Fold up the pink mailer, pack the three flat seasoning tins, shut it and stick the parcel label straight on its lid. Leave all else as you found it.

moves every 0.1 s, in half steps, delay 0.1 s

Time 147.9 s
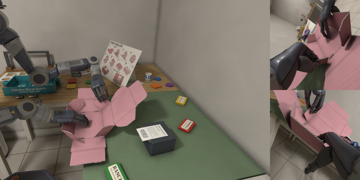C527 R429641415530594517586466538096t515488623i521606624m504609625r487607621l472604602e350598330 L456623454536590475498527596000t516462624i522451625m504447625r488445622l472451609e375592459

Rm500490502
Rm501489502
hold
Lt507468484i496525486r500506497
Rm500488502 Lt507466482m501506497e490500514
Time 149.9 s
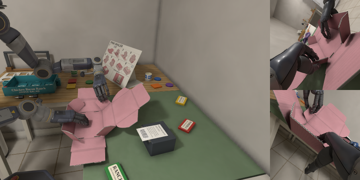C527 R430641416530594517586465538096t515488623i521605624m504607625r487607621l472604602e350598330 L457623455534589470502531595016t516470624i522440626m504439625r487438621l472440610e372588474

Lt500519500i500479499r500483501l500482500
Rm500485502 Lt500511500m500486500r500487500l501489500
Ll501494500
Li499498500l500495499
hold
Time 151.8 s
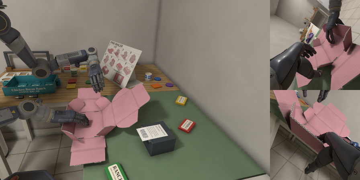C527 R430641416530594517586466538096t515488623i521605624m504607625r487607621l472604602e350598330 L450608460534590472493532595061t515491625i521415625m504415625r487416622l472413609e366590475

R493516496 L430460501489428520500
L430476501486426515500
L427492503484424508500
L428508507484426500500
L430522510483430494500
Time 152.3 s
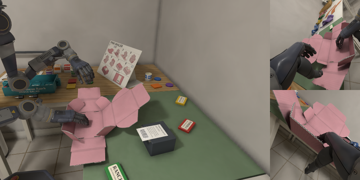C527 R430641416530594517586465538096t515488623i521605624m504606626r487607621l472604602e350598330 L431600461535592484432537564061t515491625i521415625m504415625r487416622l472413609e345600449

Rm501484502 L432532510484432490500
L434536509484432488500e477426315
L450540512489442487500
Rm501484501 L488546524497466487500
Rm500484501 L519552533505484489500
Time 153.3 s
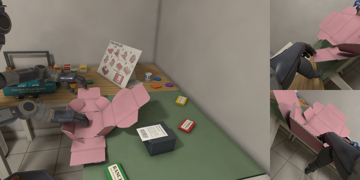C527 R430641416530594517586465538096t515488623i521605624m504606625r487607621l472604602e350598330 L422620474558581509418558501061t515491625i521415625m504415625r487416622l472413609e337589406

L531448464511512507500e493500502
L524438444512514511500e485494494
R496516493496494509500 L519438432509512513500
R501512486488478514500 L516448434507510512500
R507510481486464517500m501485502 L515456438505510512500
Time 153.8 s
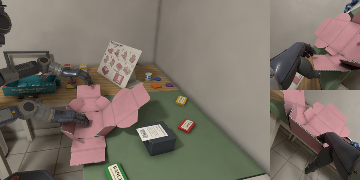C527 R430641416529594517585466540096t515488623i521605624m504606625r487607621l472604602e350598330 L430608464552584511415551514061t515491625i521416625m504415625r487416622l472413609e334588406

R510508478485458519500 L513470446503506511500
R512508478483456520500m501487503 L512486458502502509500t500499500e497492489
R512508478480454522500t501500500 L513494462502500509500e500490484
R512508478480450522500m500489503 L514494458502498509500e500490484
R512508476480444524500m500490503 L513494456502498511500e500490484
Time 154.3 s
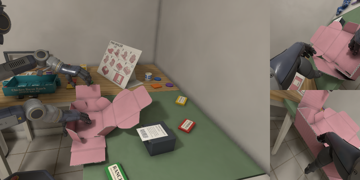C527 R433638411514598514567480571096t515488623i521605624m504603625r487607621l472604602e352599333 L433601450544589512411542519061t515491625i521416625m504415625r487416622l472413609e332587404

R512508476478442523500m500491502 L513496454502498511500t501498499e503488480
R510508478478448521500m501491502
R502512484486470517500t499500500 L489506534498502491500
Rm502491502 L467510583494502484500t501499500e493522535
R491518496492496508500t498500500 L446502579486500490500e504512517
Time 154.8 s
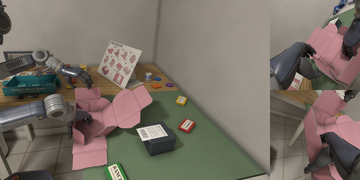C527 R437636406499600505533496594096t516487623i521605624m502604626r487607621l472604602e365600344 L433601447542590512410540519059t515490624i521415625m504415625r487416622l472413609e331587405

Rm503492502 L446494544478498505500e508512518
Rt498501500 L486486499468498523500t500501501
Rm504493502 L525486475456496537500
L543496484453492540500
L548506497456488537500
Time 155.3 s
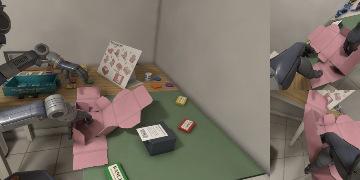C527 R437636406499600505533496594096t515488623i521605624m503605626r487607621l472604602e365599344 L428599452531594490406532508060t515491624i521416625m504415625r487416622l472413609e336595419

Rm504493502 L556512506453486534500e541514687
L568516515446482534500e553490670
Rm504494502 L580516519442480533500
L584518520443478531500
L580534519450480527500
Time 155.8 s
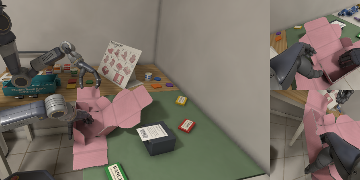C527 R437636406499600505534496594096t515488623i521605624m503605626r487607621l472604602e365600344 L444602452504586449401497488060t515491625i521416625m504415625r487416622l472413609e349597465

Rt499501500m504495501 L574558518462484520500
L553552511477490511500
Rt499501500m504496501 L524526504
Rt499501500
Rt499502500m504496502
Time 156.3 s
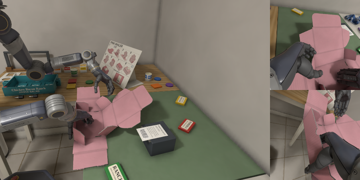C527 R437636406499600505534496594096t515489623i521605624m504605625r487607621l472604602e365600344 L459612455497567426405475481060t515491625i521416625m504415625r487416622l472413609e361592475

Rm505496502
Rt500503500m505496502
Rt500502500m505497502
Rm504497502
Rt500501501
hold
Rm504497502
Rt499500500
Rt499500499m504497502
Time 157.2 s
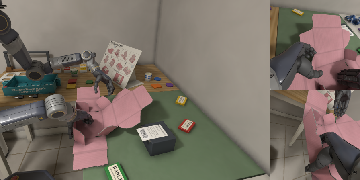C527 R437636406499600505534496594096t516492624i521605624m504606625r487607621l472604602e365600344 L459612455498567426405476480060t515491625i521416625m504415625r487416622l472413609e360592474

hold
hold
Rt499500501
hold
Rm504498502
Rt499501500
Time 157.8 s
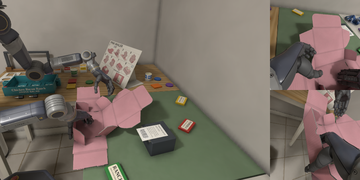C527 R437636406499600505534496594096t516492624i521605624m504606626r487607621l472604602e365600344 L459612455498567426405476480060t515491625i521416625m504415625r487416622l472413609e360592474

Rt499501499
Rt499500499m504498501
Rm504498501
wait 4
Rm504499501
hold
hold
hold
R490516500492494506500
Rt500501500
Rt500500501
Rt500499500
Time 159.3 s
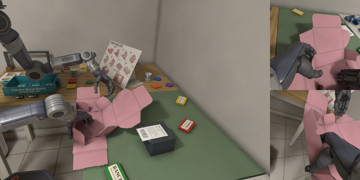C527 R437636406499600504534497594096t516492623i521605624m505606625r487607621l472604602e365600344 L459612455498567426405476480060t515491625i521416625m504415625r487416622l472413609e360592474

Rt500500499m502498502
Rt500501500
hold
hold
Rm501498502
Rt499500500
hold
Rm501498501
hold
Rm500497501
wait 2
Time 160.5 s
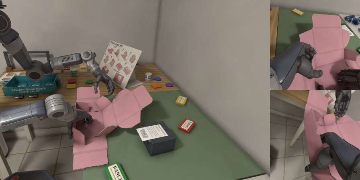C527 R437636406498600504533496594096t516492623i521605624m504607625r487607621l472604602e365600344 L459612455498567426405476480060t515491625i521416625m504415625r487416622l472413609e360592474

hold
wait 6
L490514498500498498500t500505500i500495500m500495500r500495500l501499501
L479528495501496496500t500513500i500487500m500487500r501487500l501492498
L477530494501496496500t500520499i500483500m500480500r501479500l500487495
L479524495501498496500l499487494
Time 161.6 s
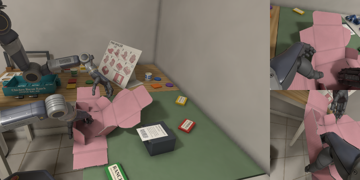C527 R437636406498600504533496594096t516492623i521605624m504607625r487607621l472604602e365599344 L456616455501568426405478479080t515500625i521405626m504406626r488406622l473407608e357594471

L483520496i500493498
L483514494
L478504488500498498500
L469496482500496498500
L466492477500494498500i500496499
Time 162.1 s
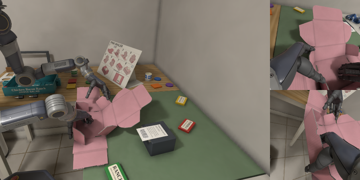C527 R437636406498600504533497594096t516492623i521605624m504607625r487607621l472604602e365599344 L451619453504568427405481477096t515511623i521398625m504393625r488393622l472396603e352597464

L467494475500492500500i500495498
L470498472500490500500i500494498
L470500470500486500500m501504501
Rm501497502 L471504468500484500500i499495498m501506501
L473508467500484498500m502509502
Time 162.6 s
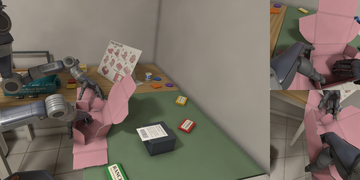C527 R437636406498600504533497594096t516492623i521605624m504607625r487607621l472604602e365599345 L443618446514569429408482466096t515512623i522395624m503388624r488393622l472396603e343600448

L474512465500486498500m502511502
L476514465501486496500i498496498m503513502e471484407
L482518471506490485500i497495498m503514503
L491522479510496476500m503515503
L495522486512498476500i496493497m504515503
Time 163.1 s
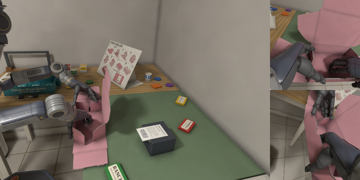C527 R437636406498600504533496594096t516492623i521605624m504607625r487607621l472604602e365600345 L438621440531569435413493452096t516514623i523396625m501389624r488393622l472396603e335596422

L500522492511498480500m505515503
Rm501496502 L501520494508498483500t498497501m505515502
Rt500498500 L503520495505500489500t498495501i495494497m506515502
Rt500496500 L505516495t497494502i495493497
Lt498493502i494493497m506514502
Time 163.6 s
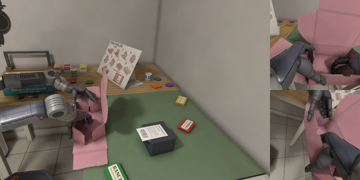C527 R437636406498600504533497594096t515490623i521605624m504607625r487607621l472604602e365600345 L438624440544569443415512449096t516515622i523396625m501393625r488393622l472396603e330591412

Lt498493502i493492496m507514502
Rm501495502 L505510497498502501500t498492502
Lt498492502i492493496m507515502
Lm508515502
Lt498491503i491492496
Rm501494501 Lm509516502
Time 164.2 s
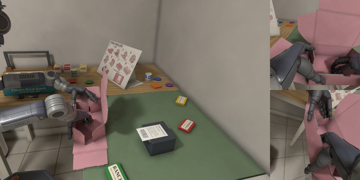C527 R437636406498600504533497594096t515488623i521605624m504607625r487607621l472604602e365600345 L438624439544569443415513449096t515514622i523396625m502393625r488393622l472396603e330591412

L505510495i490492496
R492514498m502494501 Lt498490503m509517502
R488494497492500506500 Lt498489503i489493496
R484470496492502506500t499500500 Lt499489503m509518502
R488432497495508503500 Li488494496m509519502
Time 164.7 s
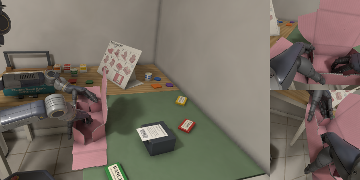C527 R436636406497600503533498594096t515488623i521605624m504605625r487607621l472604602e365600345 L438624439544569443415513449096t514513623i523394624m502392625r488393622l472396603e330591412

R491406494500518502500m499503500 Lt499491502m509520502
R498404483503528505500m499504499 Li487495496
R510416469508538508500m499504499 Lm510521502
R527444455515546514500t501500500 Lt499491502i486495496
R538472445522550518500 Lm510522501
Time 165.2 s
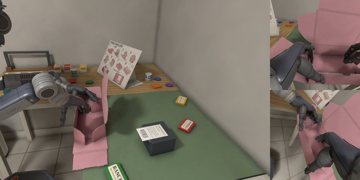C527 R436612400493599507556498583096t515488623i521605624m504606625r487607621l472604602e367599346 L438624439544569443415513450096t515512623i523394624m502392625r488393622l472396603e330591412

R543488441524552518500 Lt499490502i485495496
R544492439524552518500 Lm510523501
R544494439526550519500 Lt500491502
R542494438524550518500 Lt500492502i484495496
R541492440524552518500 Lt500493501m510523501
